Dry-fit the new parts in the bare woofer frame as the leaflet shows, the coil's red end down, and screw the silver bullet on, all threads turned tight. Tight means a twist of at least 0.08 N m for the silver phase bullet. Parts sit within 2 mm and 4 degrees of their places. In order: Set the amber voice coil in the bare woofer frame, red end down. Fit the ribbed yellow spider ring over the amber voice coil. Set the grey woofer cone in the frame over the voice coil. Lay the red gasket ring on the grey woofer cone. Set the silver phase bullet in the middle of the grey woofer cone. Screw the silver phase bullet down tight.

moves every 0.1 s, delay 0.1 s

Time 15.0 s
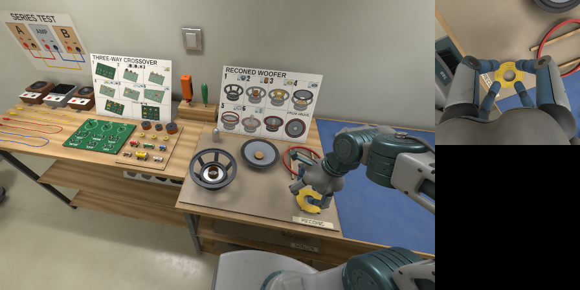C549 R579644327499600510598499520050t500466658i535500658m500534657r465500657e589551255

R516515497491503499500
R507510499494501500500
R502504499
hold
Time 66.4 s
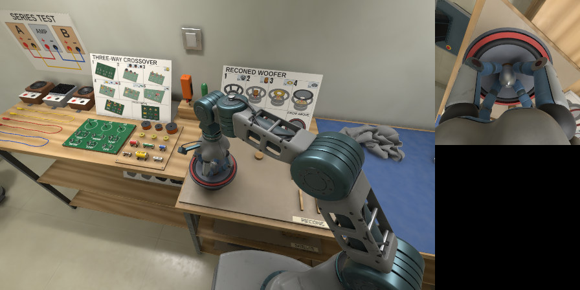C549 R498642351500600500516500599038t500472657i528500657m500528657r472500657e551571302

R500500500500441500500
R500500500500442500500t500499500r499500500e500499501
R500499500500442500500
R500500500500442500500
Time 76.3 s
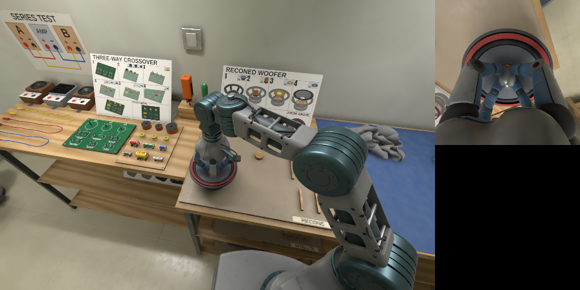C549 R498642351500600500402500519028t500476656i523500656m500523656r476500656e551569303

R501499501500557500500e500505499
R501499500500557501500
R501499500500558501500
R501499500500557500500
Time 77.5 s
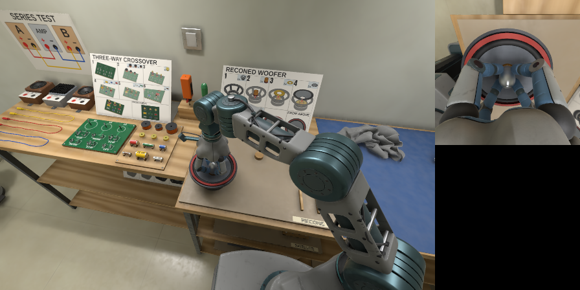C549 R498642351500600500593500538028t500476656i523500656m500523656r476500656e550573302

R501499500500540500500
R501499500500537500500e500503499
R501499499500534500500
R500499500500521500500t500506497i488500494m500488495r513500494
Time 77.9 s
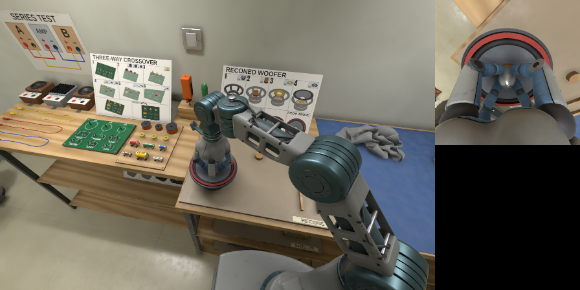C549 R498642351500600500599500483028t500475656i523500656m500523656r476500656e550574302

R500500500500508500500t500508496i486500493m500487494r514500493
Rr514500494
hold
Rt500507497i490500495m500491496r511500495
R500499500t500502500i496500499m500497499r504500499
R500497500t500499500i501500500m500501500r499500500
R500492500t500497500i503500500m500503500r497500500
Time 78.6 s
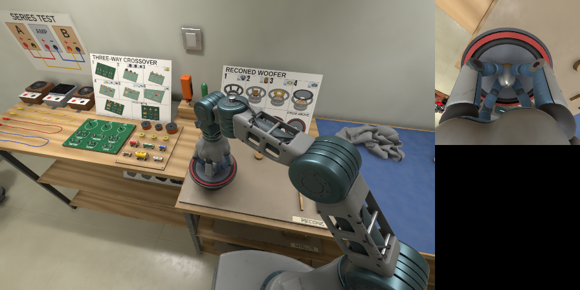C549 R498642351500600500597500476030t500474657i524500657m500523656r475500657e550573302

R500486500t500495500i505500500m500505500r495500500
R500475500t500489500i512500500m500513500r488500500e503487502
R500467498501500501500t500492501m500511501r490500501e505479501
R504465491504500505500t500495501i508500501m500508501e518474485
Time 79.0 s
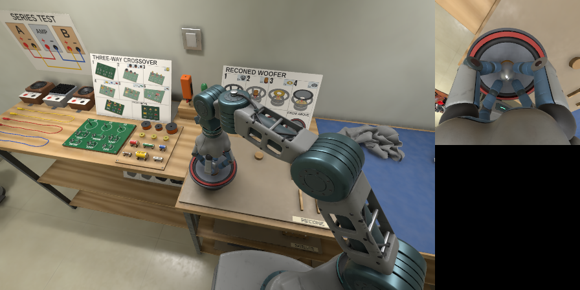C549 R498634351500600500597500476047t500466657i532500657m500532656r467500657e552568302

R509468482508500510500e531473466
R512475475510500513500t500499500e538474454
R511482474511500515500m500501500e541475451
R511485474511500515500e542477451
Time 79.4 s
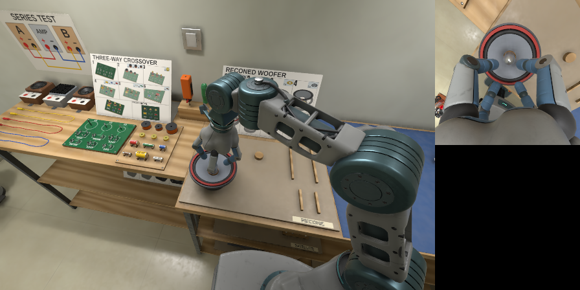C549 R501622344484598513596518477055t500463657i537500658m500536657r463500658e567557284

R512485474511500515500e542481453
R511486475510500514500e540487457
R510488477509500513500e537493461
R509491481508500511500e532497470
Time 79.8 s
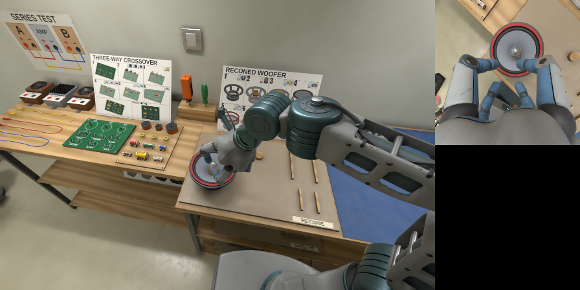C549 R505615333464589529589542482056t500463657i537500658m500537657r463500658e584551265

R507493485506499508500e526500480
R504496492503499504500e516501491
R502499497501500502500e507501498
hold
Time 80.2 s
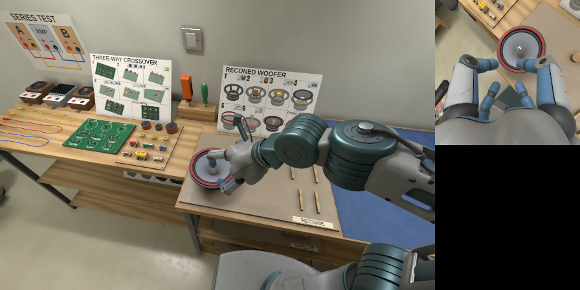C549 R507612328455582535584552486056t500463657i537500658m500537657r463500658e592551259

hold
hold
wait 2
R500499500
hold
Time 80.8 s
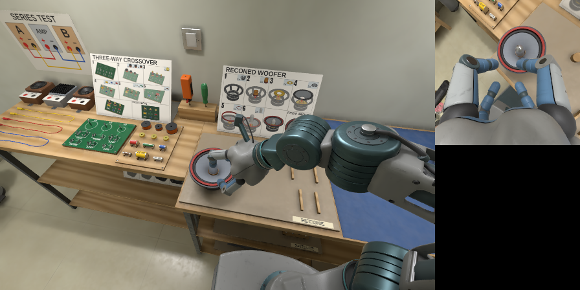C549 R508613328454582535584553486056t500463657i537500658m500537657r463500658e592551259

hold
hold
hold
hold
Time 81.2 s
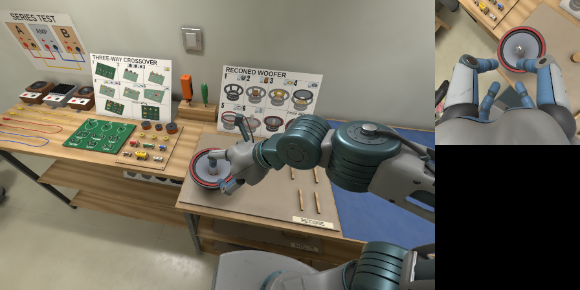C549 R508612328454582535584553486056t500463657i537500658m500537657r463500658e592551259

hold
hold
hold
hold
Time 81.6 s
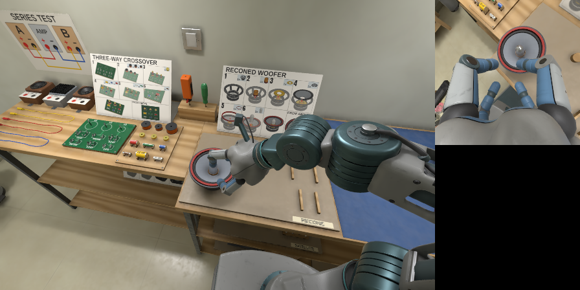C549 R508612328454582535584553486056t500463657i537500658m500537657r463500658e592551259

done
